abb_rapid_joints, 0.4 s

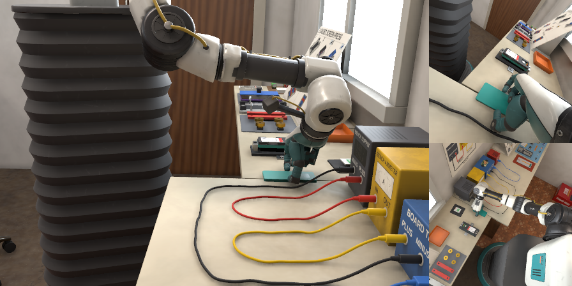R joints 11 31 68 67 -88 -86, 354 -363 779, -15 2 -99, 26 96 -2, 28, tips 16 17 108, 16 77 108, 6 45 63, -10 43 56, -22 42 51. Torso joints 457. Base. Camera -32 -1178 1144, 25 92 -31, 97 -25 2
MoveAbsJ [11.5,30.6,68.0,66.5,-88.5,-85.8], vmax, fine, tool0;
g_MoveTo 28.4;
Set_thumb [16.1,17.5,107.7];
Set_index [16.1,76.5,107.7];
Set_middle [6.4,45.2,62.7];
Set_ring [-10.5,42.9,55.9];
Set_little [-22.2,41.5,50.7];
Set_torso [456.6];
Set_base [0.0,0.0,0.0];

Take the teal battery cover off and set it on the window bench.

MoveAbsJ [11.6,30.5,67.8,66.4,-88.4,-85.9], vmax, fine, tool0;
g_MoveTo 38.0;
Set_thumb [13.7,10.2,113.2];
Set_index [14.9,83.7,114.4];
Set_middle [6.4,44.2,70.0];
Set_ring [-10.4,40.9,62.0];
Set_little [-21.3,39.9,55.3];
